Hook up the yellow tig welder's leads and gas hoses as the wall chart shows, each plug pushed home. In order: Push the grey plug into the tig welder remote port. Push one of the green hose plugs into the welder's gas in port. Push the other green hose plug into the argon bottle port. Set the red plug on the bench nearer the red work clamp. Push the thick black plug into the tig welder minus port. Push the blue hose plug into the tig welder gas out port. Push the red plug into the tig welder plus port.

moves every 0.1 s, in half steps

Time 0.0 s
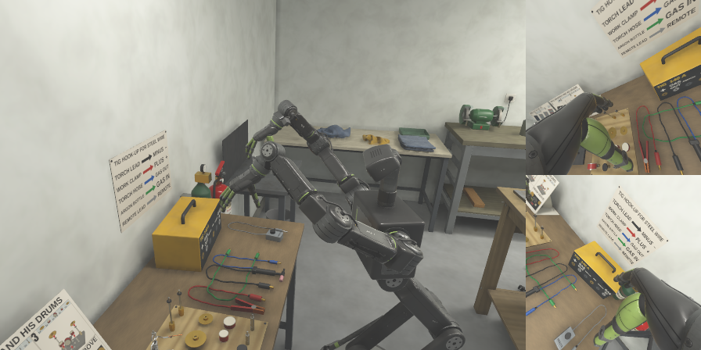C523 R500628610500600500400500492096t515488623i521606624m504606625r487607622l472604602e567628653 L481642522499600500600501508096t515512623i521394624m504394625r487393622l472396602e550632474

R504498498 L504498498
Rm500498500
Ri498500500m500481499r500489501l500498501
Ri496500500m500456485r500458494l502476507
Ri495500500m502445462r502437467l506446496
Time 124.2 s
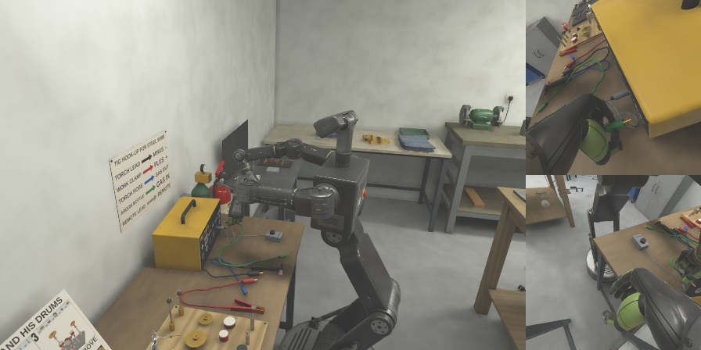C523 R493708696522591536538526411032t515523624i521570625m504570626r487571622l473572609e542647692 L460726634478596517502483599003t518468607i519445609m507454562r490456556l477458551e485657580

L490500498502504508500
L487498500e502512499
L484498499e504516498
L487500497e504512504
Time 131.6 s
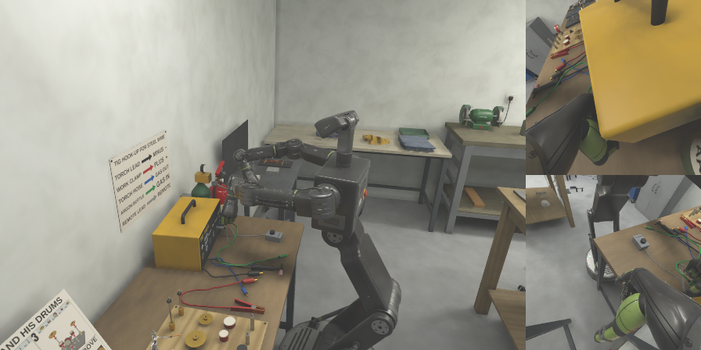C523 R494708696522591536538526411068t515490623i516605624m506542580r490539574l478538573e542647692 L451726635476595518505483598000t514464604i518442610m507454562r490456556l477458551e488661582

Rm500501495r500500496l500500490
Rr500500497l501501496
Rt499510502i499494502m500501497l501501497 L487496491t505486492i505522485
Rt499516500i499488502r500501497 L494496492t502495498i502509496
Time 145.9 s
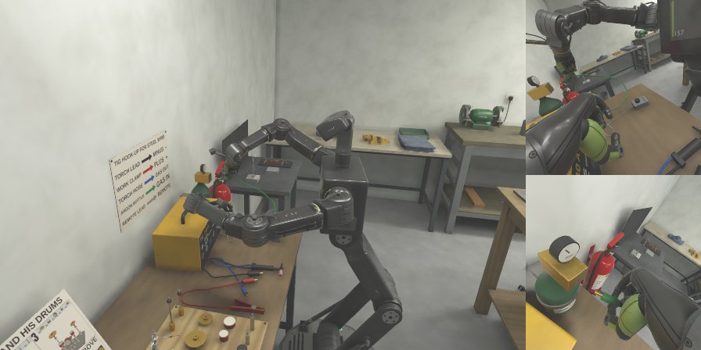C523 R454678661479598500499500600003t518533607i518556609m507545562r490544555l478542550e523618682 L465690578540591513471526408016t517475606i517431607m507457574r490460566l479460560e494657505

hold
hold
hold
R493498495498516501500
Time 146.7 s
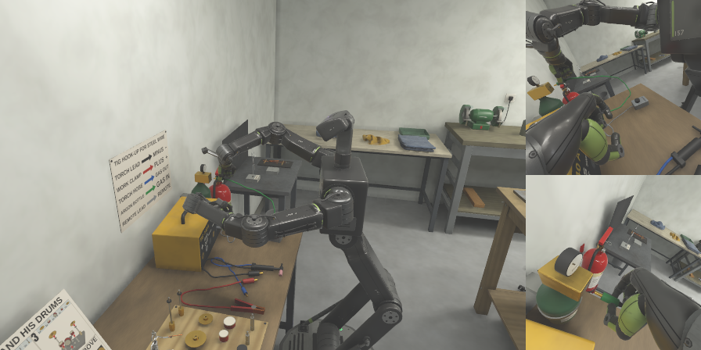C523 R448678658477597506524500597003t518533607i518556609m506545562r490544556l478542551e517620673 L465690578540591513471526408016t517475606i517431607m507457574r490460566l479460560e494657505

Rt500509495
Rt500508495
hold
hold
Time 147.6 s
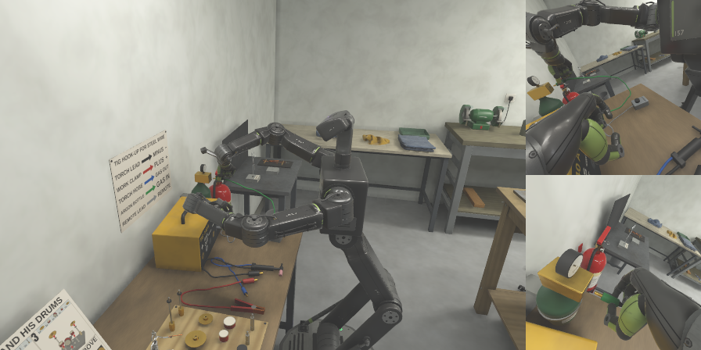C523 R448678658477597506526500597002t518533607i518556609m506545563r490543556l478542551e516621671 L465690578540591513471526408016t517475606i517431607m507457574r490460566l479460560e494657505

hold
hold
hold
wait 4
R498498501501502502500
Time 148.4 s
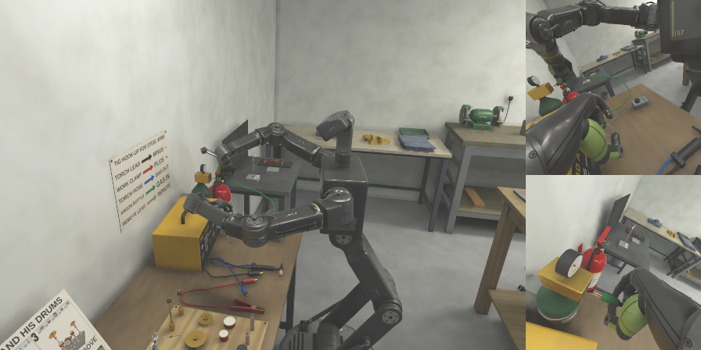C523 R448678658477597506526500597002t518533607i518556609m506545563r490543556l478542551e516621671 L465690578540591513471526408016t517475606i517431607m507457574r490460566l479460560e494657505

R492496502501504502500
R487496502500504500500
R488498504
R490498503
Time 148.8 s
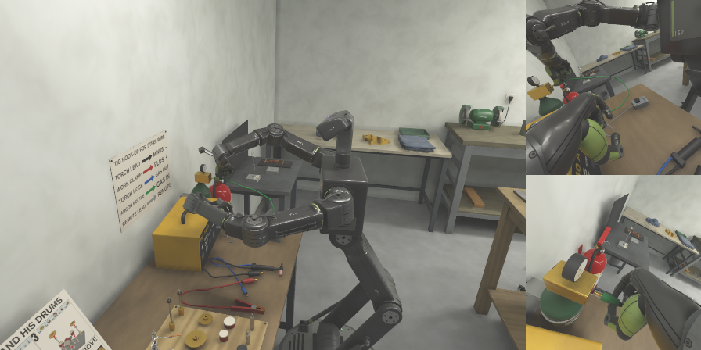C523 R445678659477597506528500596002t518533607i518556609m506545563r490543556l478542551e515621669 L465690578540591513471526408016t517475606i517431607m507457574r490460566l479460560e494657505

R493498504
R493498504501500502500
R493498504
R496496502
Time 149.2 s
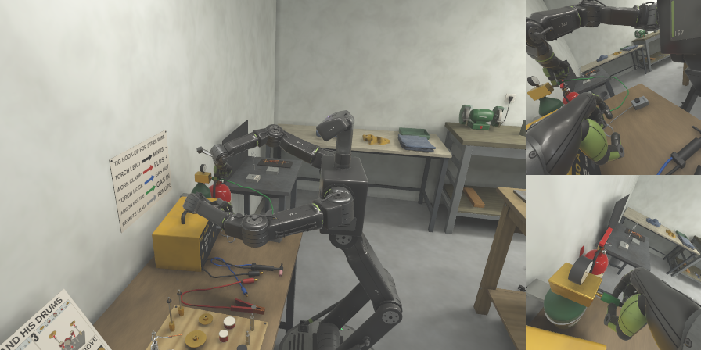C523 R443678659477597507528500596002t518533607i518556609m506545563r490543556l478542551e514622668 L465690578540591513471526408016t517475606i517431607m507457574r490460566l479460560e494657505

Rt500509495i504484488
Rt501512493i505481486
Rt501515492i505480484
Rt502517490i506478482
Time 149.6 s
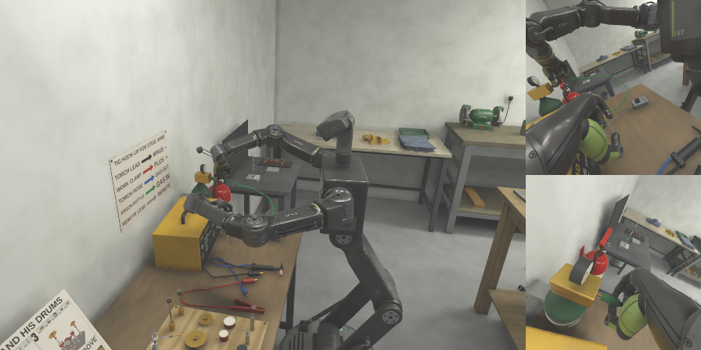C523 R443678659477597507528500596002t518533606i518556609m506545563r490543556l478542551e514622668 L465690578540591513471526408016t517475606i517431607m507457574r490460566l479460560e494657505

R498498501t502519488i506476480
R494498501t503522487i507475478
R487498502t503521487
R483498502
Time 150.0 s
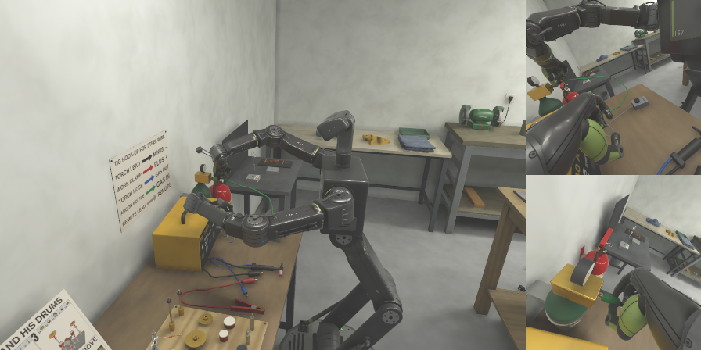C523 R442678660477597507528500596002t517534606i519556608m506545563r490543556l478542551e513623667 L465690578540591513471526408016t517475606i517431607m507457574r490460566l479460560e494657505

R482498500
R485496501
R485494501
hold
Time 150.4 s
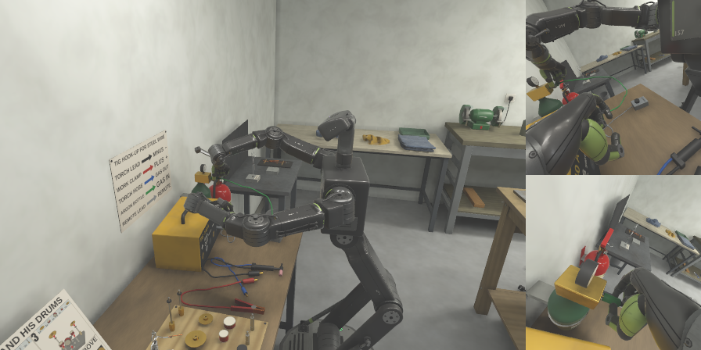C523 R441678660477597507528500596001t516534606i518556609m506545563r490543556l478542551e512624665 L466690578540591513471526408016t517475606i517431607m507457574r490460566l479460560e494657505

R484496499t505522486i506475481
R484498499
R484500499
R485500501
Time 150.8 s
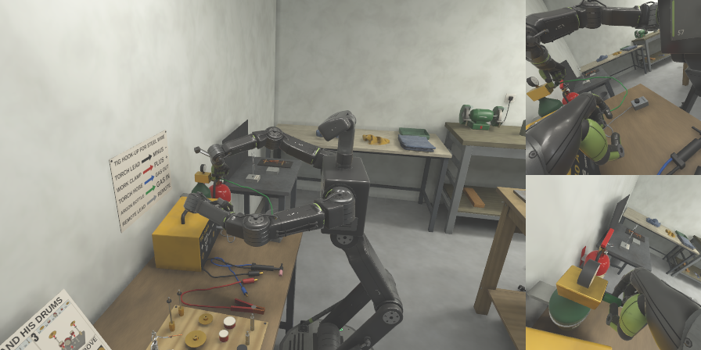C523 R440678660477597507529500596001t516535606i518557609m506545563r490543556l478542551e512624664 L466690578540591513471526408016t517475606i517431607m507457574r490460566l479460560e494657505

R488498504
R490496503
R488494504
R487494502
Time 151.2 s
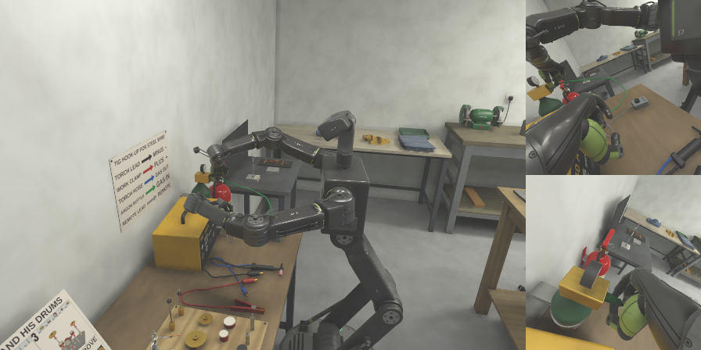C523 R440678660477597507528500596001t515535606i518557609m506545563r490543556l478542551e512625664 L465690578540591513471526408016t517475606i517431607m507457574r490460566l479460560e494657505

hold
R487496500
hold
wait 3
R498496501t503511494i503485491
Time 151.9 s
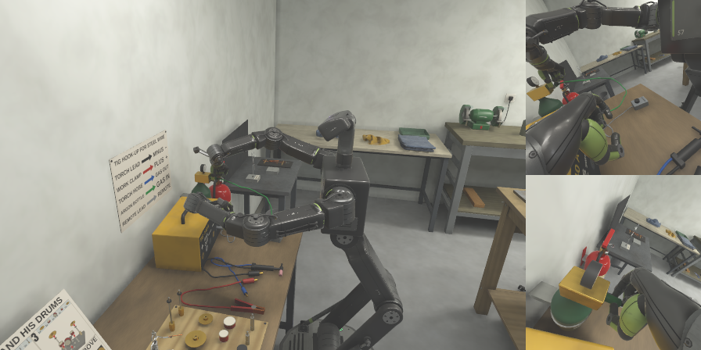C523 R439678660477597507529500596001t515535606i518557609m506545563r490543556l478542551e512625664 L465690578540591513471526408016t517475606i517431607m507457574r490460566l479460560e494657505

R504496500t501500500i500499500
R504496500t500498500i500502500
Rt499496500i499503499
Rt500490500i499511498m500499503r500499502l500499501
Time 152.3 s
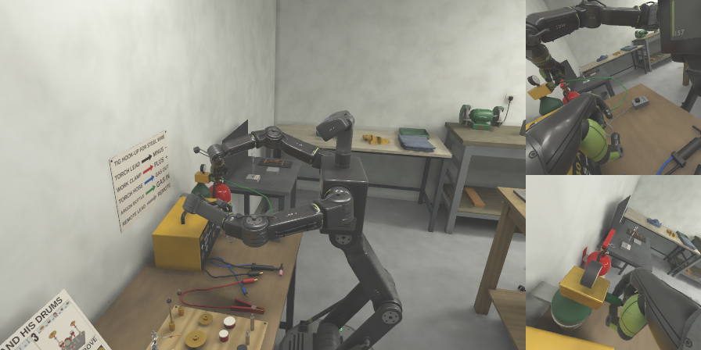C523 R439678660476597507528500596005t515533606i518560610m506545563r490543556l478542551e512624665 L464690578540591513471526408016t517475606i517431607m507457574r490460566l479460560e494657505

R509492500t501488501i499512498m500499507r500497503l501497503
R521480498t501495500i499508498m500498507r500498506l501497504
R538468495t502500500i500501499m500500506r500499504l501500504
R557462494t501503500i500498500m500500505l501500503
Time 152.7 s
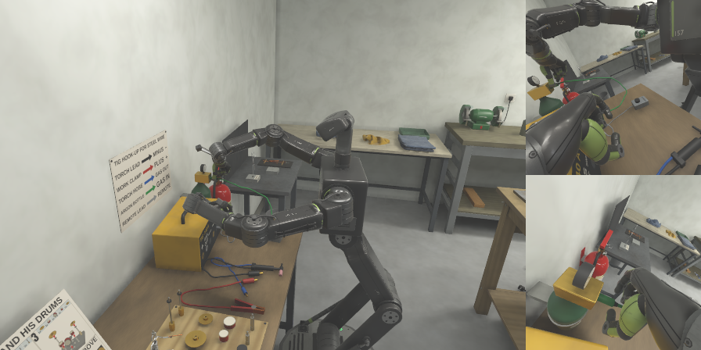C523 R443674660476597507528500596018t516524606i517570607m506543570r490540561l478539555e515621668 L465690578540591513471526408016t517475606i517431607m507457574r490460566l479460560e494657505

R570462492r500501504
R565468492l500500502e531460523
R552476492m500500501r500500502l500500502e526460507
R531488496r500500502e513476500
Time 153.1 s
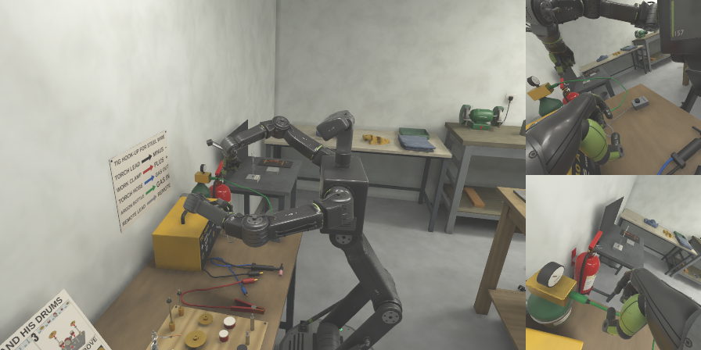C523 R456668658476597507528500596015t517526607i517569608m506543574r490541565l478540557e522612674 L465690578540591513471526408016t517475606i517431607m507457574r490460566l479460560e494657505

Rr500499501l500500502
hold
R500498500r500499501l500500501
Rl501499501 Li500500501
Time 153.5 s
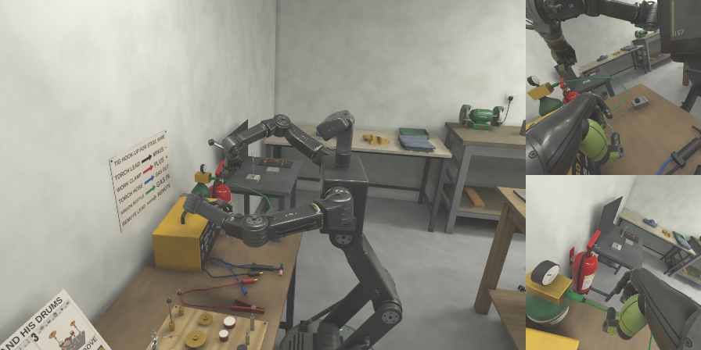C523 R457668658477597507528500596015t517526607i517569608m506543574r490540566l478540559e522611674 L465690578540591513471526408016t517475606i517431607m507457574r490460566l479460560e494657505

Lt501502504i499497506m499500505r500500501
Lt501512513i500485515m499497521r500502512l501502505
Lt500525517i501472516m498475542r499493537l501500525
Lt500531512i503469509m498451544r496459553l497477545
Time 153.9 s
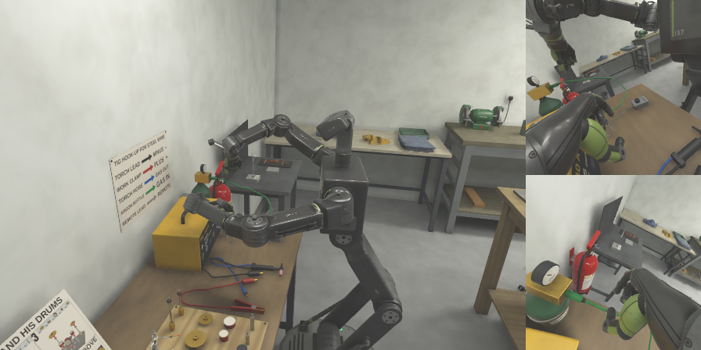C523 R457668658477597507528500596015t517526607i517569608m506543574r490540566l479539560e522611674 L465690578540591513471526408038t518486619i516415623m505453597r490462581l480463568e494657505

Lt499525504i505480502m499443528r498436541l491443539
Lt498514499i504492499m500466509r499443517l492441518
Lm500481501r500470501l496458497
Lm500492500r500489498l500483494
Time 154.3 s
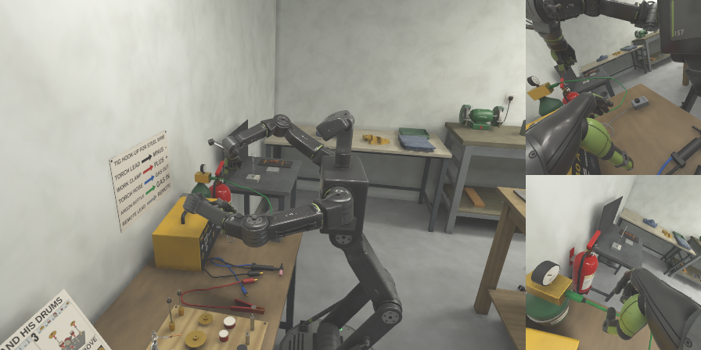C523 R457668658477597507528500596015t517526607i517569608m506543574r490540566l479539560e522611674 L465690578540591513471526408096t516511623i521394624m504399626r488397622l471403606e494657505

Ll501493496
R505498502498502501500 Lt500490501i500505501m500506499r500505500l501503502
R514498511491512504500 Lt500483501i500512501m500512499r500512500l500510505
R524496522483524511500 Li500514501m500511500r500512500l500510505
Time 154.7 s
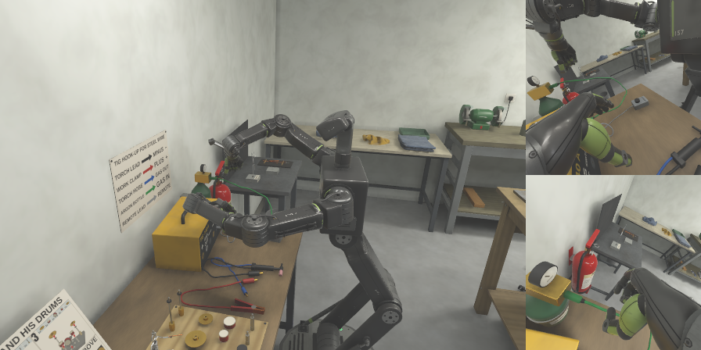C523 R458668659475597505531503595015t517526607i517569608m506543574r490540566l479539560e523611676 L465690578540591513471526408087t515503624i521401626m504401625r488400622l472401605e494657505

R536496531473534518500 Lt500487500i500511500m500513500r500511500l500509504
R545496540469542522500 Lt500486500i500511500m500512500r500512500l500511502
R548496543467548523500 Lt500485500i500511500m500512500r500512500l500514501
R547498541466552526500 Lt500487500i500511500m500512500r500512500l500511500
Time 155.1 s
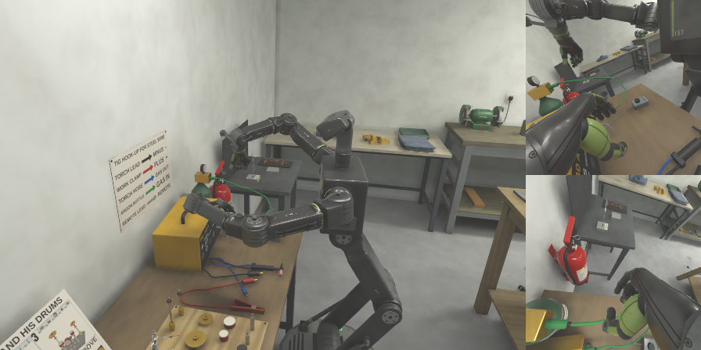C523 R466667666461592494555529579015t517526607i517569608m506543574r490540566l479539560e533613690 L465690578540591513471526408054t515485624i521416626m504416625r488416622l472417610e494657505

R545498536469554528500 Lt500496500i500512500m500512500r500512500l500509499
R543498532474554528500 Lt500499500i500505500m500507500r500505500l500504500
R540500527480556528500 Lt500499500i500506500m500505500r500505500l500503500
R538500523484558526500e547510532 Lt500498500m500503500r500503500
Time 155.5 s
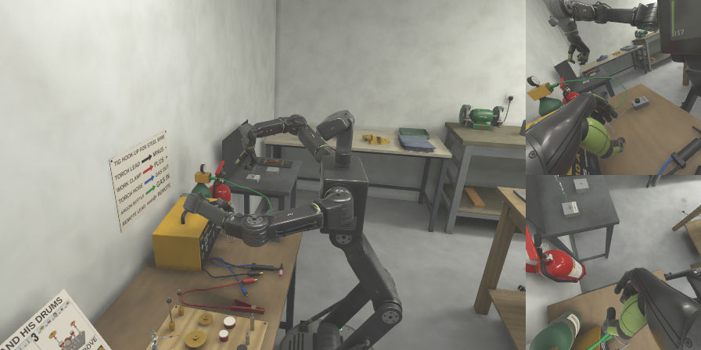C523 R473667674440580497571555544015t517526607i517569608m506543574r490540566l479539560e546618703 L465690578540591513471526408039t515480624i521426626m504427625r488425622l472425609e494657505

R537500520489560523500 Lm500501500
R533502517494564519500 Lt501487497i500508498m500504499
R531504514498566514500 Lt500496500i500502500m500501500
R529506510500566509500 Lt499501500i500498500
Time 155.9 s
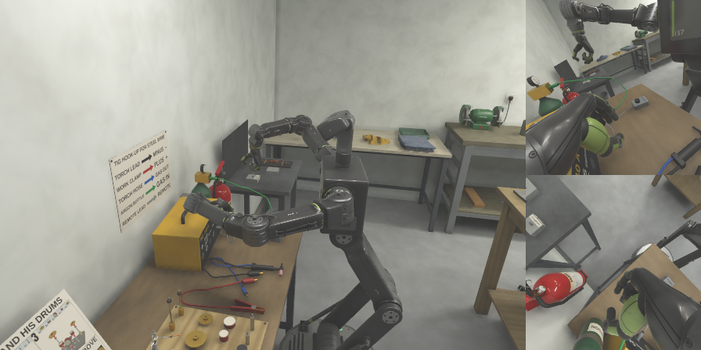C523 R480667679433570523573568507015t517526607i517569608m506543574r490540566l479539560e552619706 L465690578540591513471526408025t516471623i521433625m504430625r488428622l472426609e494657505

R526510507500566500500
R524512504498566492500e471486478 L504500496m500499500
R521512501497566484500 L510504479496492502500
R518512500493564481500 L518510460494484505500
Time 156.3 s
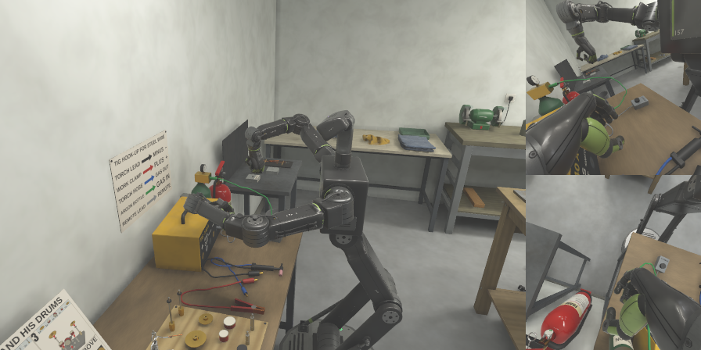C523 R486670682454573551570565470015t517526607i517569608m506543574r490540566l479539560e548617703 L466691577539591513472525407033t515477624i521429625m504429625r488428622l472426609e495657503

R517514498488562477500 L528516439491476509500
R517516498484560477500 L537522426489472510500
R514518497480558477500 L538530419487468509500
R513522500477556476500 L539540421486468507500
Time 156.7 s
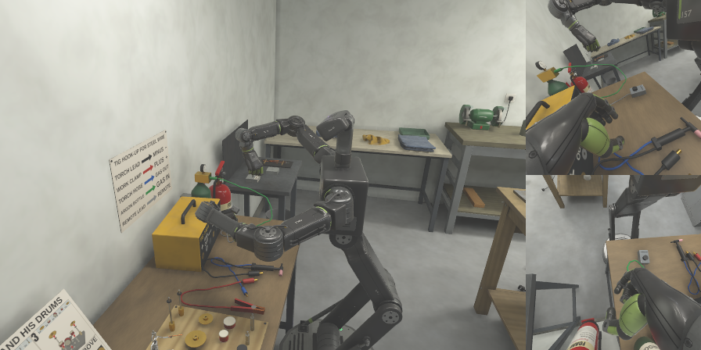C523 R490675681493584554558547434015t517526607i517569608m506543574r490540566l479539560e543619701 L472696562530595512491516402033t515477624i521429625m504429625r488428622l472426609e507656482

R511540499475552477500 L536548424486468507500
R510562497474546479500 L535554427486470507500
R508578494482530486500e487538506 L533558430487472506500
R505584491493516495500 L532560433487474506500
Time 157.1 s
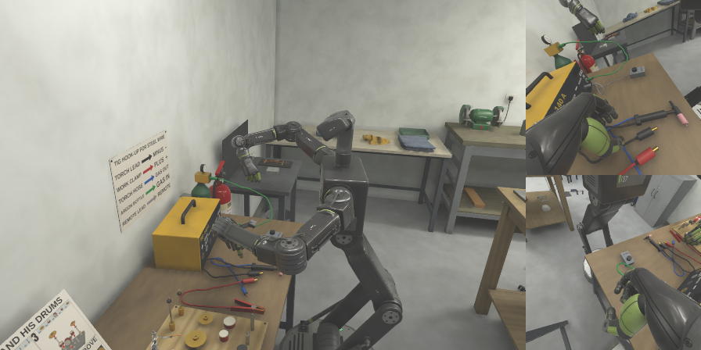C523 R493687680521591536538527412015t517526607i517569608m506543574r490540566l479539560e540627703 L479708546523597509513506401033t515477624i521429625m504429625r488428622l472426609e523656467

R503584487 L529560441488478504500
R504582489 L523560451492484502500
R502572490 L514552466496492502500
R501554493 L508538480
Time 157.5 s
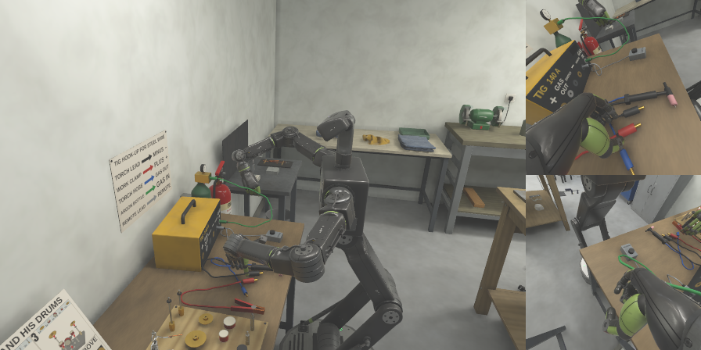C523 R493705678523591536536526411015t517526607i517569608m506543574r490540566l479539560e537634703 L483721535520598506525500403033t515477624i521429625m504429625r488428622l472426609e532657461

R501528497 L505520493
R503508501498500501500
R503498501
hold
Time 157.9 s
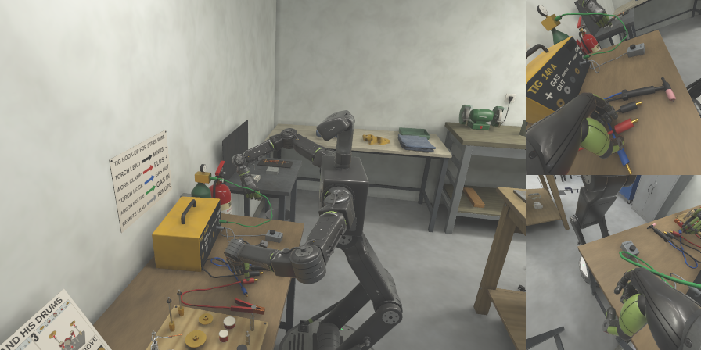C523 R493709677523591535536526410015t517526607i517569608m506543574r490540566l479539560e536636703 L484724534520598505525500403033t515477624i521429625m504429625r488428622l472426609e533658461

hold
hold
L507514510497504508500
L512532519495506516500
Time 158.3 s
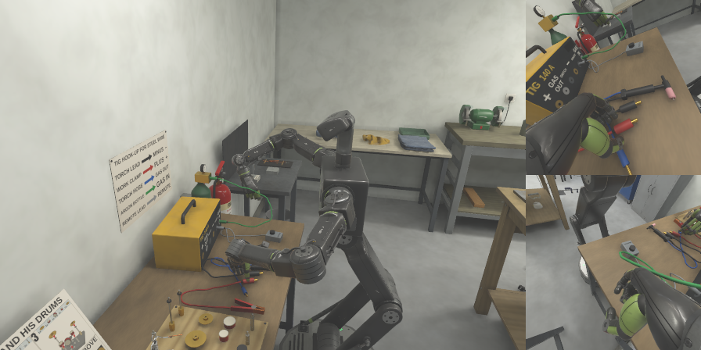C523 R493709677523591535536526410015t517526607i517569608m506543574r490540566l479539560e536636703 L484726536516599504523500403033t515477624i521429625m504429625r488428622l472426609e533658461

L511538517495506513500
L508536507
L504530503
L503522501501500502500
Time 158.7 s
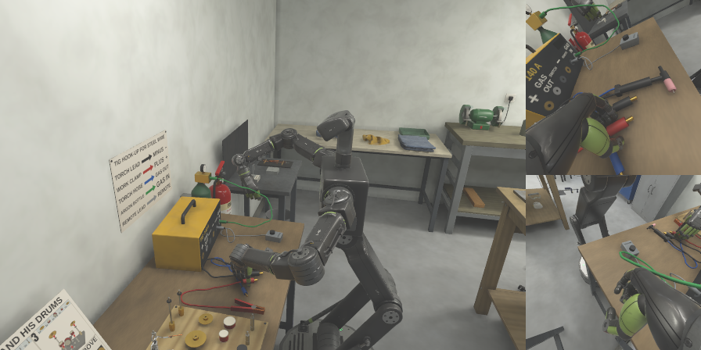C523 R493709677523591535536526410015t517526607i517569608m506543574r490540566l479539560e536636703 L485733537512599502521499402033t515477624i521429625m504429625r488428622l472426609e532660462

L502510499
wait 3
L502502499m500500501
L502504499
hold
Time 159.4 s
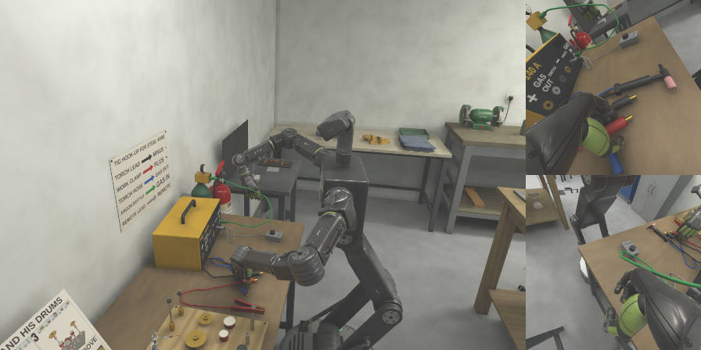C523 R493709677523591535536526410015t517526607i517569608m506543574r490540566l479539560e536636703 L485734537511599503521500402033t515477624i521429625m504430625r488428622l472426609e532661462

L502504499
hold
Lm499498501
Lt500496501i500505500m499504501r500505500l500505500
L504502498m500504501
L501500497t500496500i500505500r500505500l500505500
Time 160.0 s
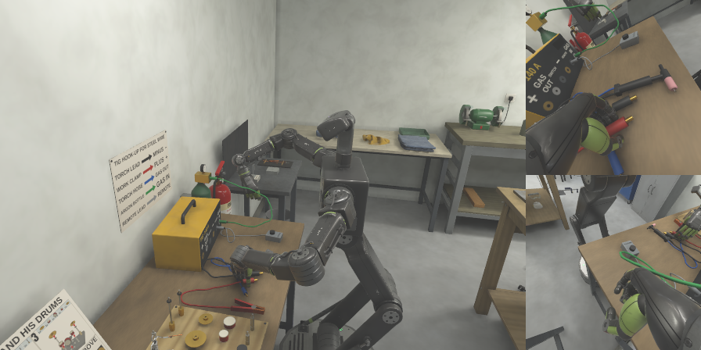C523 R493709677523591535536525410015t517526607i517569608m506543574r490540566l479539560e536636703 L485734538511599503521501402026t515474625i521433625m504432625r488433622l472430609e531661462

L503500496t500494500i500505500m500505500r500505500l500505500
Li500505500m500505500r500505500l500505500
Lt500496500i500505500m500505500r500506500l501505500
Li500506500m500505500r500506500l501506500
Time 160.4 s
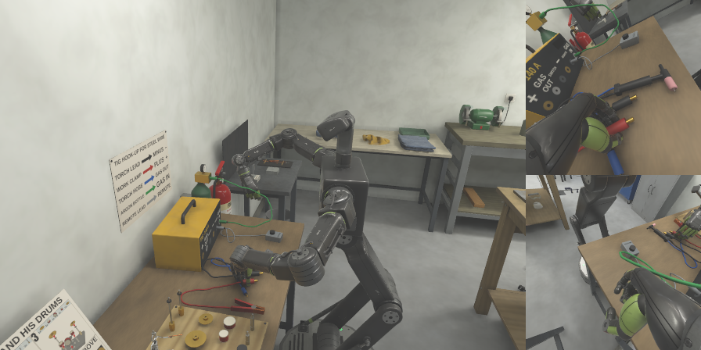C523 R493709677523591535536526410015t517526607i517569608m506543574r490540566l479539560e536636703 L485734537511599503521500402018t515470625i521437626m504437626r488438622l472436609e532661462

Lt500496499i500502500m500501500r500506500l500505500
Lt501489497i499505498m500503499r500505499l500505500
Lt502483495i499508497m500504498
Lt502483495m500505498
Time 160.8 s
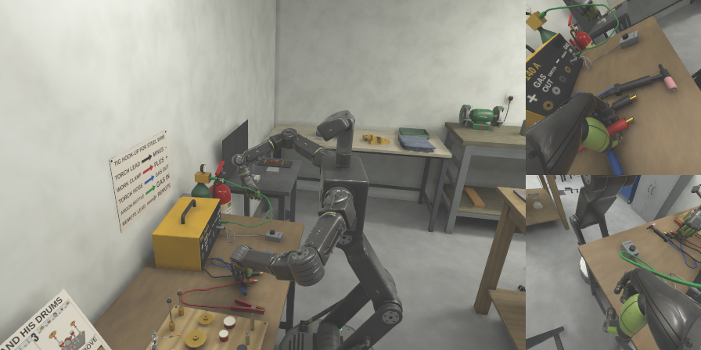C523 R493709677523591535536525410015t517526607i517569608m506543574r490540566l479539560e536636703 L485734537511599503521500402016t515468624i521438626m504438625r487443622l472442609e532661462

Li500509497r500502500
hold
hold
hold
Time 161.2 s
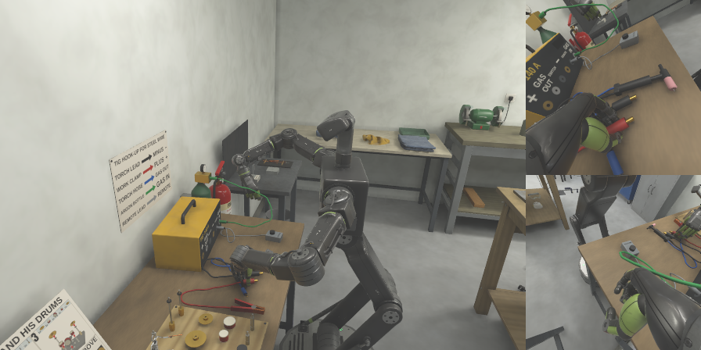C523 R493709677523591535536525410015t517526607i517569608m506543574r490540566l479539560e536636703 L485734537511599502521500402016t515468624i521438626m504438625r487443622l473442609e532661462

L502474499
L502446499
L499418503498504501500
L500406504494510501500
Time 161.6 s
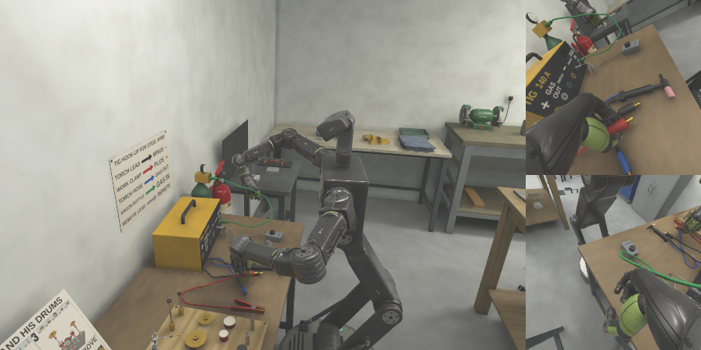C523 R493709677523591535536526410015t517526607i517569608m506543574r490540566l479539560e536636703 L485722537511599501519499402016t515468624i521438626m504438625r487444622l473442609e533658461

L495410512482528500500e461474519
L492426520471546501500e427474543
L487446524465556502500e411476559
L489462523464560504500
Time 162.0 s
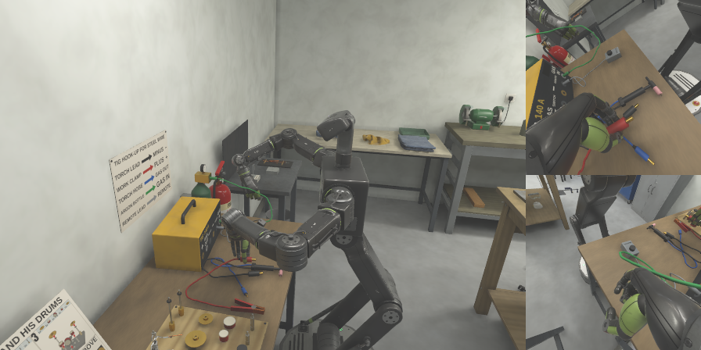C523 R493709677523591535536526410015t517526607i517569608m506543574r490540566l479539560e536636703 L482708540507597477486478403016t515468624i521438626m504438625r487444622l473442609e521653468

L493470521466562508500
L495470521468562511500
L495474521471562514500
L494476519476564514500
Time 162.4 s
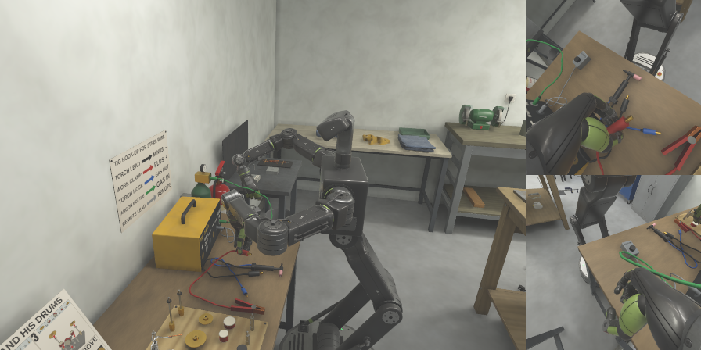C523 R493709677523591535536526410015t517526607i517569608m506543574r490540566l479539560e536636703 L479702544483589458449455427016t516468624i521438626m504438626r487444622l473442609e508648481

L493478517481566516500
L495480516486566516500
L494484514489568514500
L493488512492568511500e489482519
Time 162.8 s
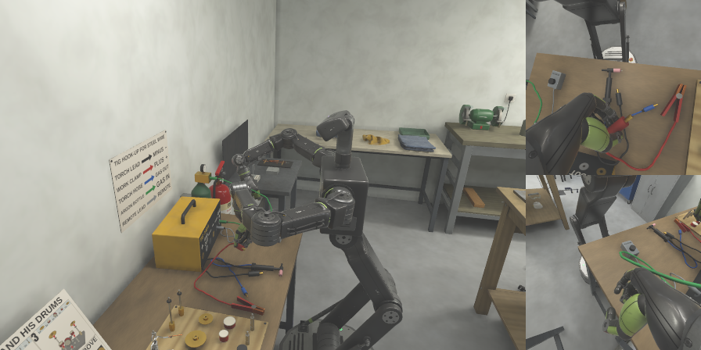C523 R493709677523591535536525410015t517526607i517569608m506543574r490540566l479539560e536636703 L476698547453581465427442464016t516468624i521438626m504438626r487444622l473442609e503645488

L490490512496568506500
L490494512499570503500
L487498511501570497500
L487502509501570493500
